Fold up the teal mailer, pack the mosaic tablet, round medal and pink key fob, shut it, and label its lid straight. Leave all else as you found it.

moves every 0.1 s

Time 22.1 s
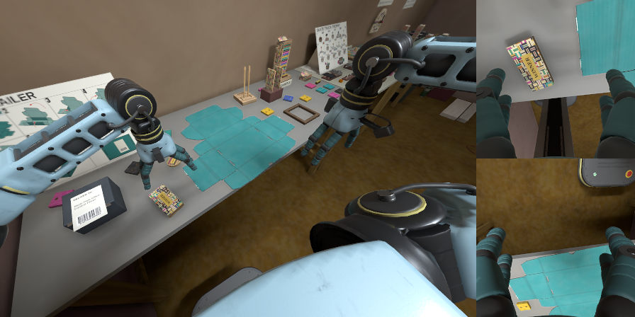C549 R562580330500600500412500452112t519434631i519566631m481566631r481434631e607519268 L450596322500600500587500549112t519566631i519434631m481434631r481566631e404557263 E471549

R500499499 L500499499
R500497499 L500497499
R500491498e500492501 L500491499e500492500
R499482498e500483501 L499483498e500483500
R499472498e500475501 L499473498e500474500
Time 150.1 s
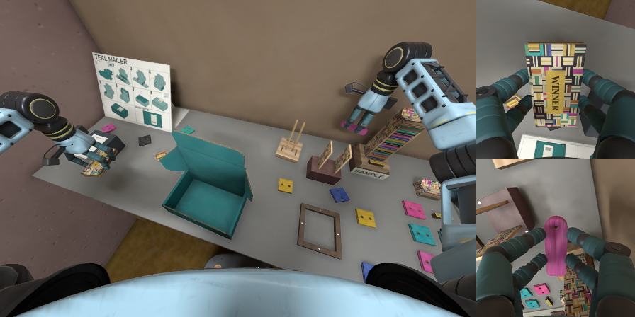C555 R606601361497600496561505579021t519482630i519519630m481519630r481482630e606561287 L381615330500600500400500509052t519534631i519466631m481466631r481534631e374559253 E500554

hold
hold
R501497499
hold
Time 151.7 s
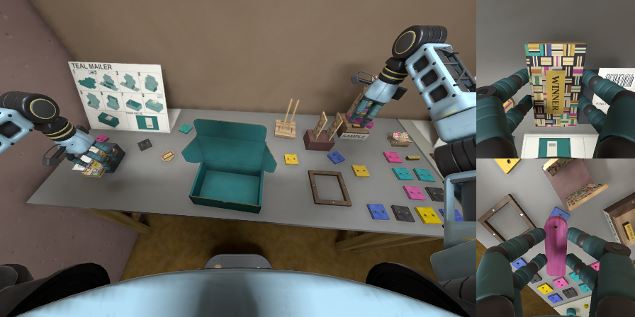C555 R606594361497600496561505579021t519482630i519519630m481519630r481482630e607558292 L381615330500600500400500509052t519534631i519466631m481466631r481534631e376559253 E500554

B475556453
B478549459
B481541466
L503498499 B486531474
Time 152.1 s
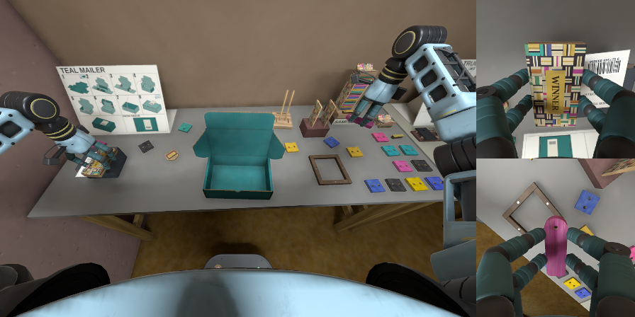C555 R607594361497600496561505579021t519482630i519519630m481519630r481482630e607558291 L381615331501600500400501509052t519534631i519466631m481466631r481534631e376559254 E500554

B491519484
hold
hold
hold
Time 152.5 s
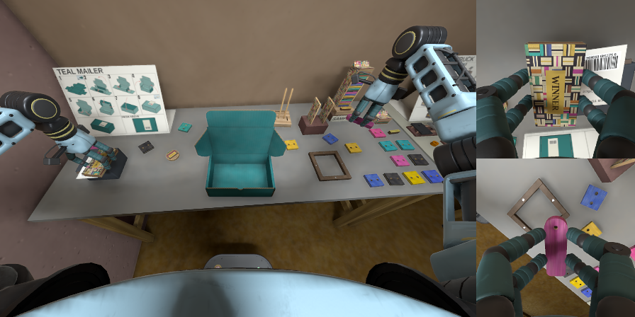C555 R606595361497600496561505579021t519482630i519519630m481519630r481482630e605558288 L381615330500600500400500509052t519534631i519466631m481466631r481534631e374559254 E500554

hold
hold
R498498497
hold
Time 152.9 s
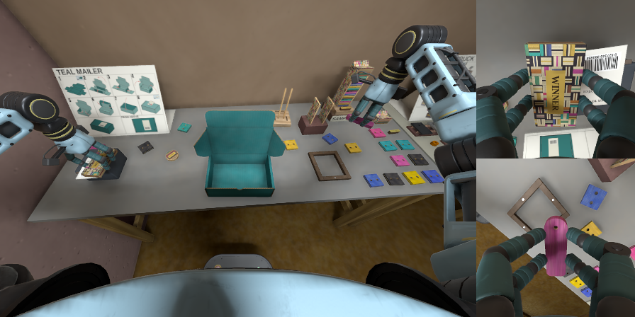C555 R606594360497600496561505579021t519482630i519519630m481519630r481482630e605558288 L381615330500600500400500508052t519534631i519466631m481466631r481534631e374558253 E500554

hold
hold
hold
hold
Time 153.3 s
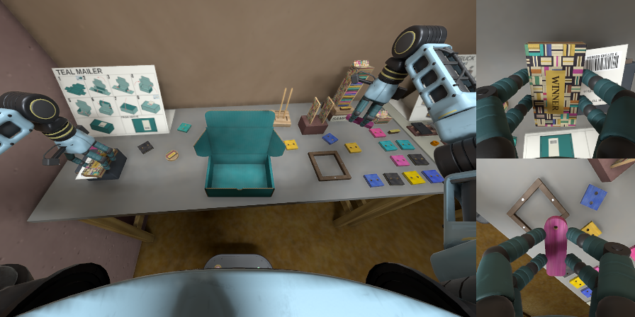C555 R606595360497600496561505579021t519482630i519519630m481519630r481482630e605558288 L381615330500600500400500509052t519534631i519466631m481466631r481534631e374559253 E500554

R498501496500499500500 L504499497500501500500
R490509483501492500500 L522499492500508500500
R479518468502483500500 L543499486500515500500
R471525454502476500500 L560498481500521500500
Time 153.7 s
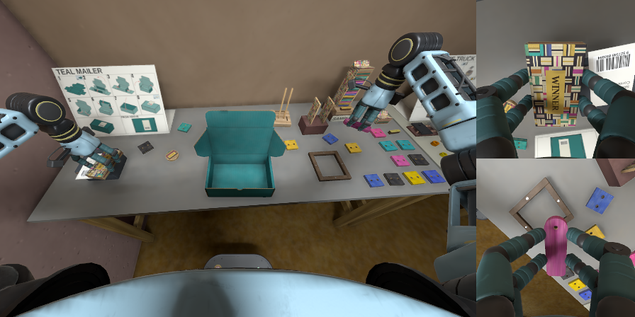C555 R603598356498600497553504585021t519482630i519519630m481519630r481482630e609561284 L388615328500600500402500517052t519534631i519466631m481466631r481534631e374558252 E500554

R467528446502473500500 L569498478500523500500
R465529444501472500500 L572498477500524500500
R464530444501471500500 L572500478500524499500
R463531444501471500500 L572501479500524499500
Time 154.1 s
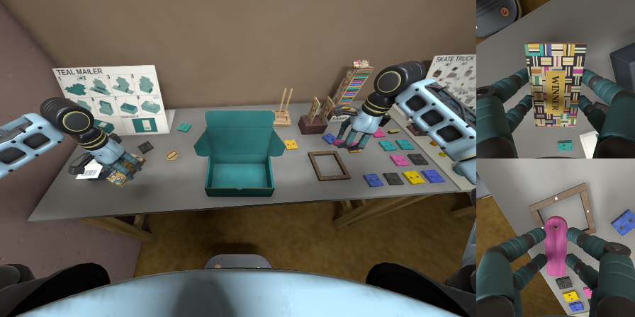C555 R592607340500600499526501597021t519482630i519519630m481519630r481482630e617565271 L410615322499600500409499541052t519534631i519466631m481466631r481534631e374559253 E500554

R464529447501472500500 L573501480500523499500
R474521460501480500500 L573501481500523499500
R485512475500488501500t500508498m500482493r500518492 L574501482500524499500
L574502484500524499500e522525542
